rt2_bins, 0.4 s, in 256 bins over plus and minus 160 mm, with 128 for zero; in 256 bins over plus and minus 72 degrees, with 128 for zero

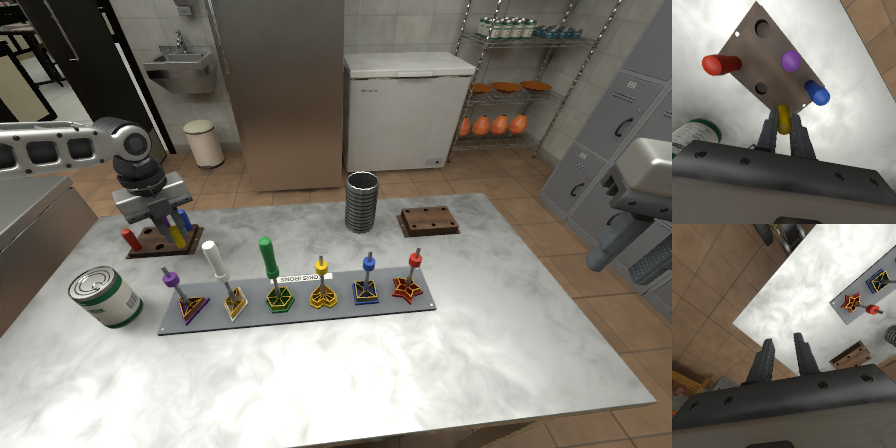R 317 -286 230, 0 0 -100, 39 92 0, 28. L 508 363 53, 0 0 -100, 67 -74 0, 17. Base. Head 3 43. Camera 123 4 454, 73 4 -68, 5 -100 0

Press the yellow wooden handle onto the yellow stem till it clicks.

0 128 128 128 128 128 128 190 128 127 152 128 128 128 255 128 128 128 128 128
